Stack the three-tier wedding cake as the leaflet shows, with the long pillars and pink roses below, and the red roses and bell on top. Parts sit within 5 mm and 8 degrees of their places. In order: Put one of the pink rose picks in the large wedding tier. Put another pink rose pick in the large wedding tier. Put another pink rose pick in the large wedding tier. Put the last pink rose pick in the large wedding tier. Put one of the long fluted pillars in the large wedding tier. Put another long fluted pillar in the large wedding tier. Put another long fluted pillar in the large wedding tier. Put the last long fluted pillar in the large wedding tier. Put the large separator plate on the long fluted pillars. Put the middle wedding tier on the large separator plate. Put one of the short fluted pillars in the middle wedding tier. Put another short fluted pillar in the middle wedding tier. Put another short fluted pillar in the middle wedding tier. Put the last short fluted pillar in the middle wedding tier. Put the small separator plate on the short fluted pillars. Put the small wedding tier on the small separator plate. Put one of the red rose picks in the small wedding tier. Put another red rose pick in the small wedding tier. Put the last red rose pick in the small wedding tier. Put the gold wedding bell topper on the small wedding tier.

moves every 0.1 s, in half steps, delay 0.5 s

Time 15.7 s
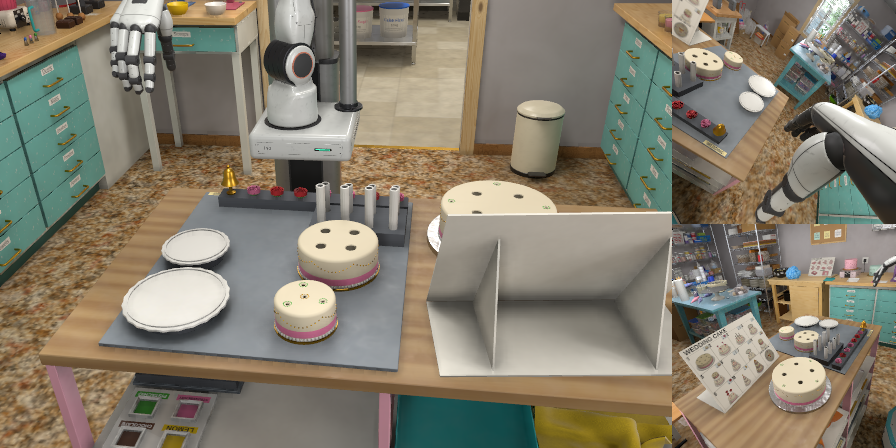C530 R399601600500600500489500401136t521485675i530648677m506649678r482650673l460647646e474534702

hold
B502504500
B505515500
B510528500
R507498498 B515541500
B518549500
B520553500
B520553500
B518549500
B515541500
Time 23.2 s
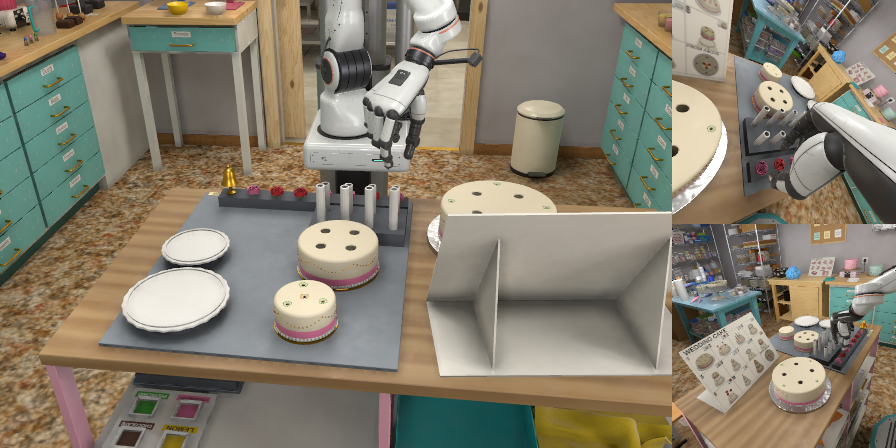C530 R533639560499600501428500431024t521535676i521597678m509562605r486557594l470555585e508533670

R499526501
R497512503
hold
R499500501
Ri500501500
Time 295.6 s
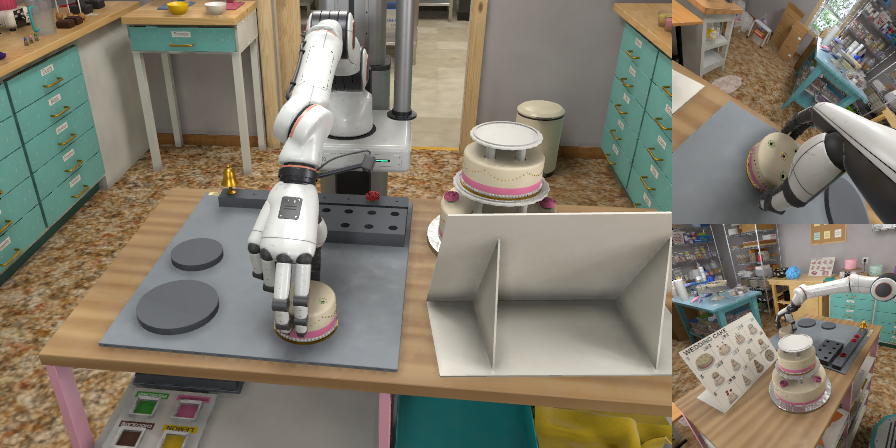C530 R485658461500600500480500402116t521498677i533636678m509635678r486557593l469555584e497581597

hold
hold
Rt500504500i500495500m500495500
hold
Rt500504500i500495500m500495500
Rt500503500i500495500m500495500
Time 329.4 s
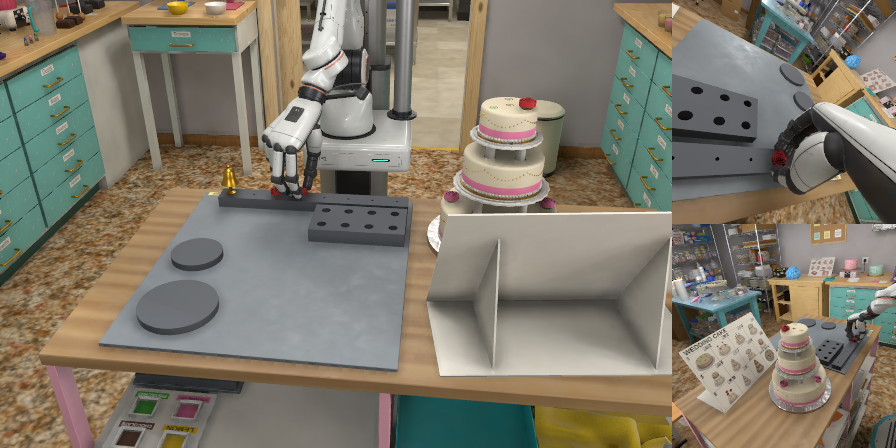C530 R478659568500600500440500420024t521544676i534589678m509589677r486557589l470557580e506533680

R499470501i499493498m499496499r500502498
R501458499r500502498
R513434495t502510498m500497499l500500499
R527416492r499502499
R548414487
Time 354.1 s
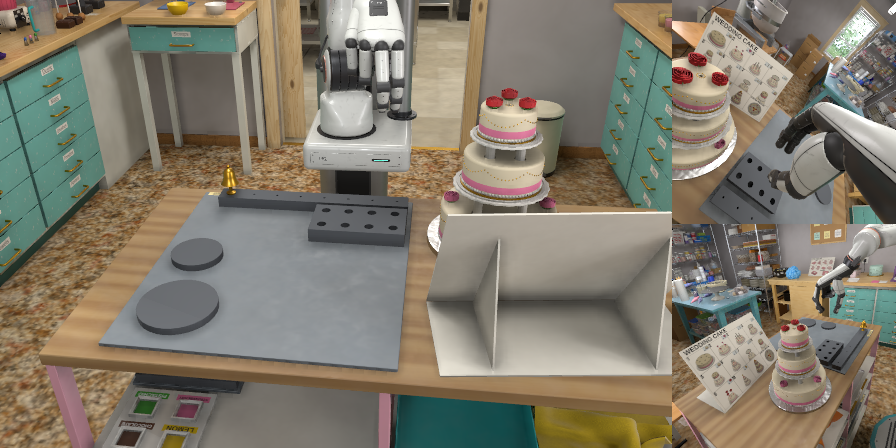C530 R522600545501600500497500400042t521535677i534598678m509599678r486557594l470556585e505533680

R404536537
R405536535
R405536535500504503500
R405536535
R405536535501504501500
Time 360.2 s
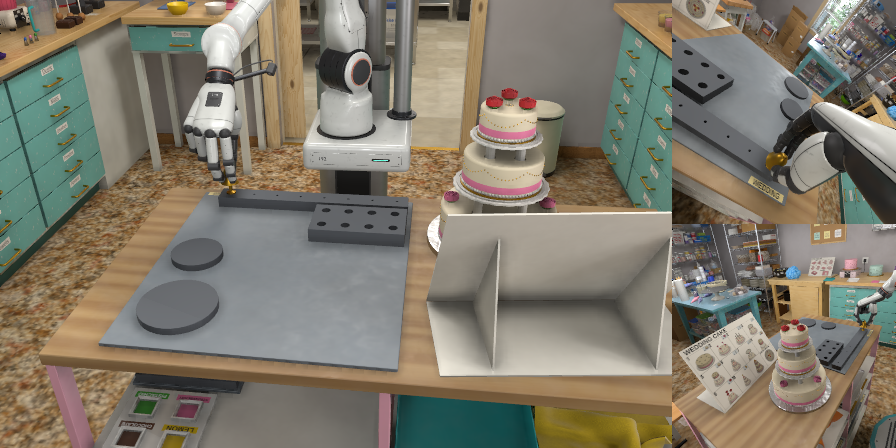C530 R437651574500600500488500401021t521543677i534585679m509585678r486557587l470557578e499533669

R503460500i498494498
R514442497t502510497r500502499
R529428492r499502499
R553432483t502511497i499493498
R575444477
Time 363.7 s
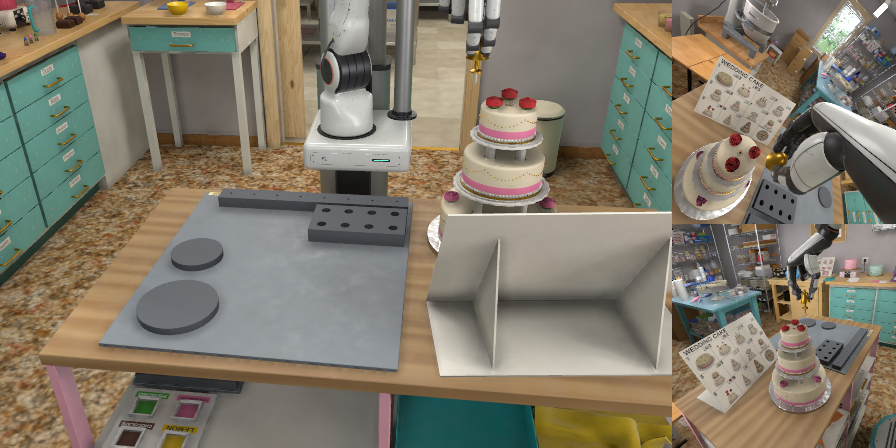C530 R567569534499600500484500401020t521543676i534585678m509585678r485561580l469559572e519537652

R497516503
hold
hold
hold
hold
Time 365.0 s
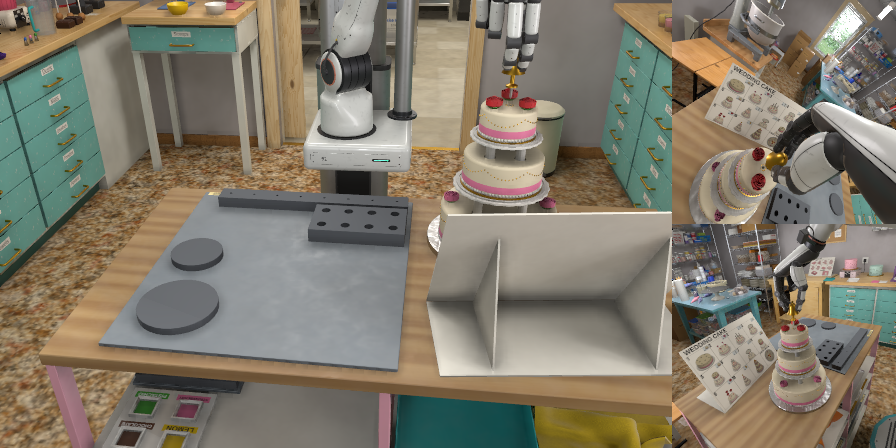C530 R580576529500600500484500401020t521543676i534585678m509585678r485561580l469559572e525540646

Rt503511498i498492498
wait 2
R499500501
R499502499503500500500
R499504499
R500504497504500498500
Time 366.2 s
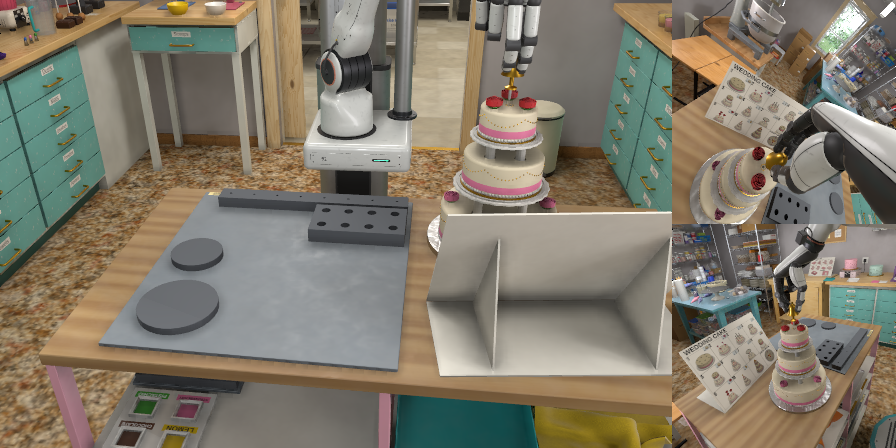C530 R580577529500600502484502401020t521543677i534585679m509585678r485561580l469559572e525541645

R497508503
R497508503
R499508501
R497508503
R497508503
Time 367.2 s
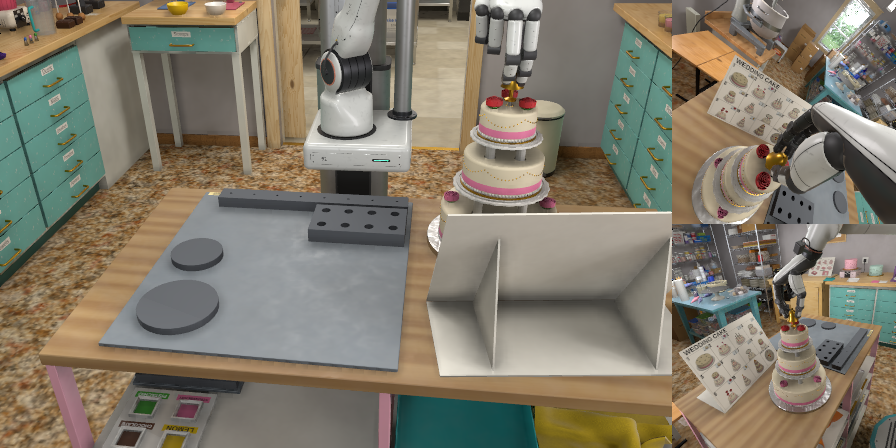C530 R580582529500600504484504401020t521543677i534585679m509585678r485561580l469559572e525541644

Rt500499500i500502500m500502500
Rt500499500i500503500m500503500
Rt500497500i500503500m500503500
Rt500493500i500509500m500508500r500497504l501498503
Rt500496500i499508499r501496505l501496505
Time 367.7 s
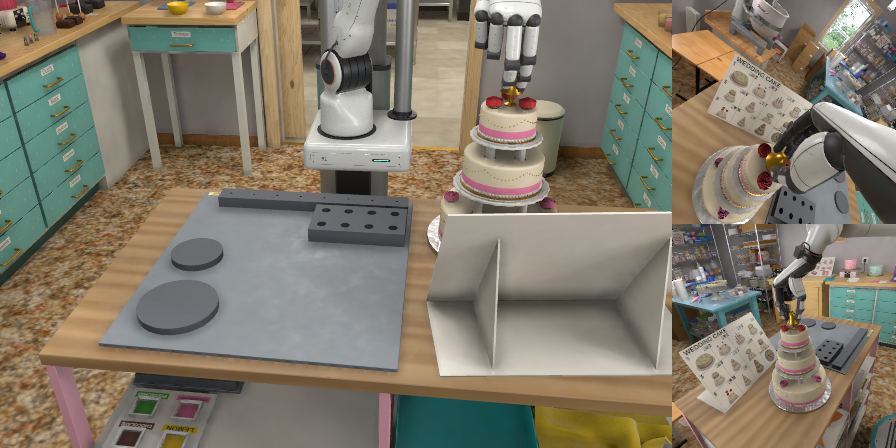C530 R580584528500600504484504401022t521542677i534586679m509585678r485561580l469559572e525541645

Rt500499500i499505499r500498508l501497507
Rr500499505
Rr500500503
Rr500500503l501500502
Rr500500503l501500502
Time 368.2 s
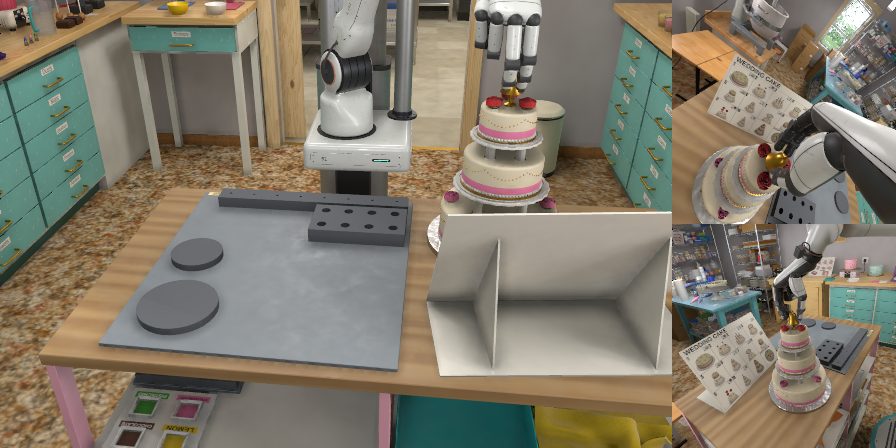C530 R580584528500600504484504401034t521537677i534593679m509592678r485559582l469558574e525541645

Rr500500503l501500502
Rr500500503l500500503
Rr500500503
Rl500500502
R497492503
R497482503
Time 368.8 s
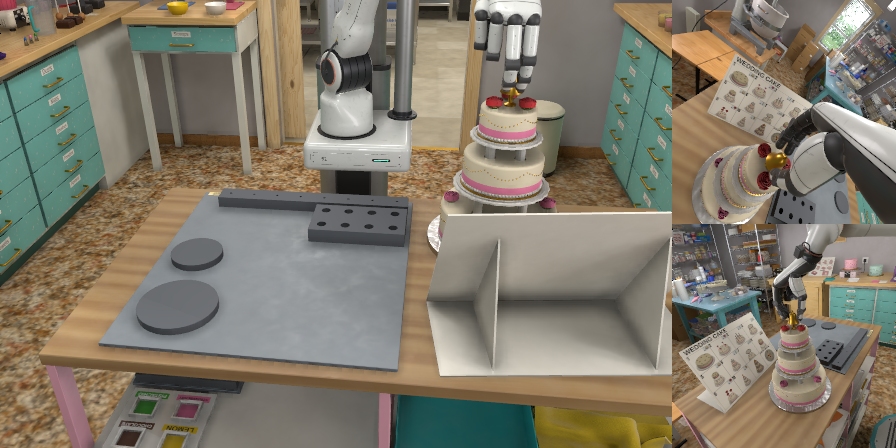C530 R580584528500600504484504401037t521537677i533595678m509595678r486557590l470555581e525541645

R497466503
R497450503
R496440507
R492440515
R486454530t500496500i500504500m500505500
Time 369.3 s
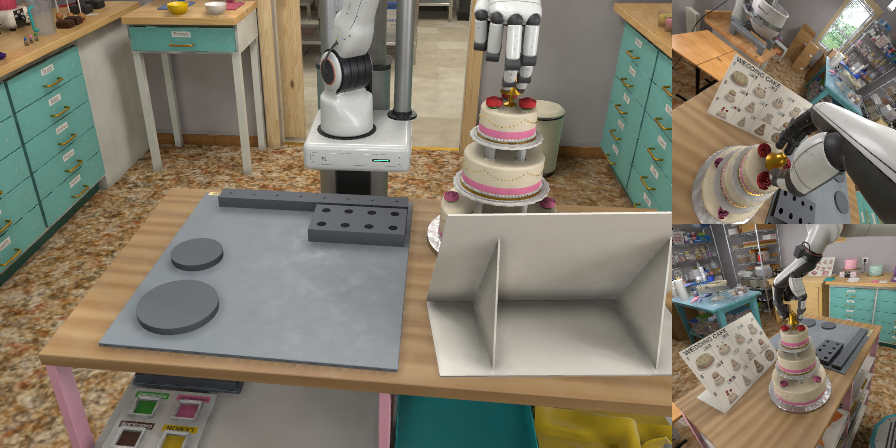C530 R580584529500600504484504401036t521537677i533595678m509595678r486557594l469555584e525541645

R477470552t500490500i500510500m500511500
R468486571t500485500i500515500m500515500
R463496582t500483500i500517500m500517500
R461500584t500482500i500517500m500517500
R463500580t500483500i500516500m500517500
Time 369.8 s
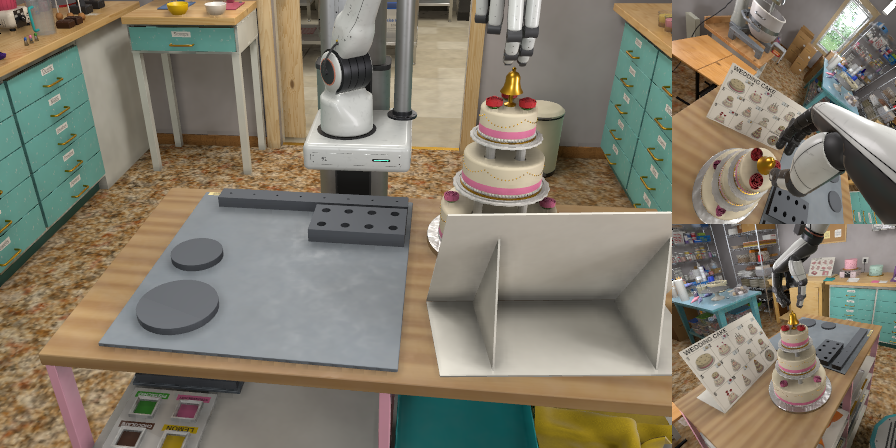C530 R580571530500600503484503401036t521537677i533595678m509595678r486557594l470555584e527542643

R470500562
R479500541
R487500523
hold
hold
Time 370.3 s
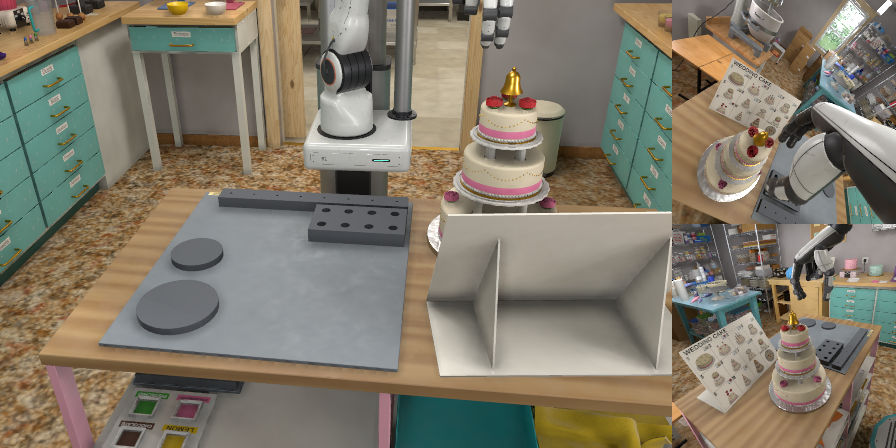C530 R572568548501600503484503401078t521517677i533616678m509616678r486557594l470555584e515535661

hold
hold
hold
hold
hold
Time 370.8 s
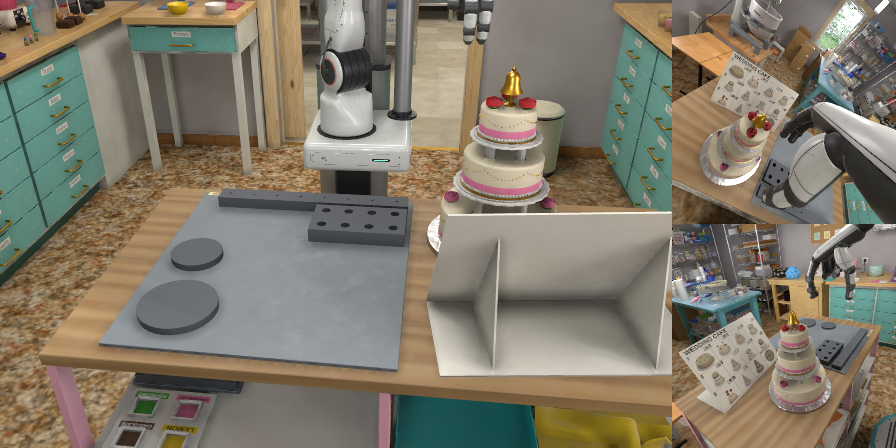C530 R567568559501600503484503401100t521506677i533626678m509627678r486557594l470555584e509533670

hold
hold
hold
hold
hold
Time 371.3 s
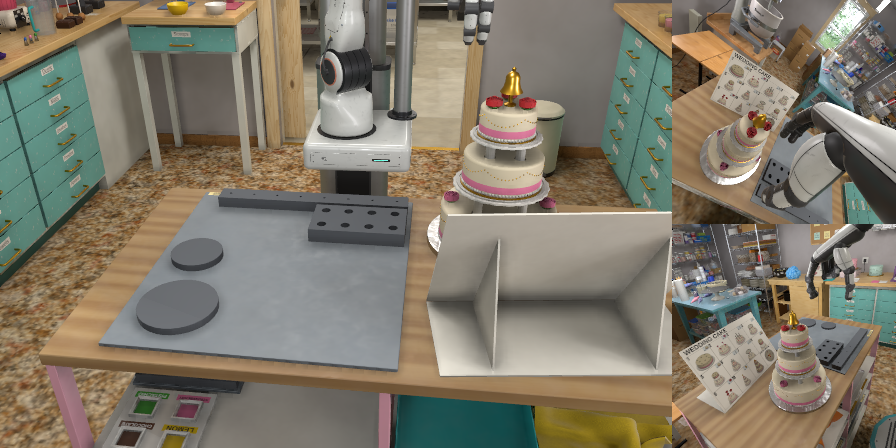C530 R567568558500600504484504401100t521506677i533626678m509627678r486557594l470555584e509533670

hold
hold
hold
hold
hold
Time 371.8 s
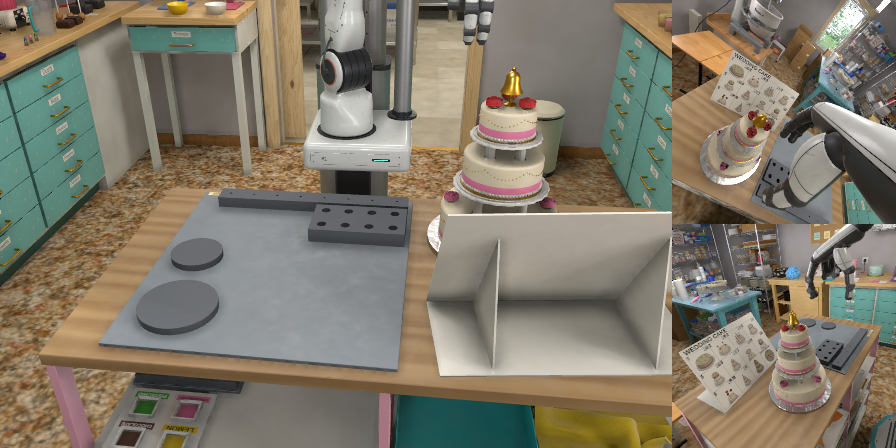C530 R567568558500600504484504401100t521506677i533626678m509627678r486557594l470555584e509533670

done
